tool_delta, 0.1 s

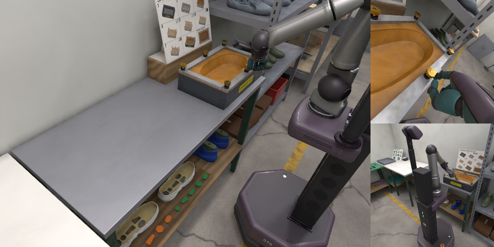R 340 558 1037, 0 100 1, 37 -1 93, 0, tips 33 78 95, 25 115 119, 5 40 64, -10 38 58, -22 38 54. Base. Camera 1509, 4 64 77, 100 -7 0

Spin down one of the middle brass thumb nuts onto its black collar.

R517491500500500499500t500500500i502493503m500500500r500500501l500500500 B500500500
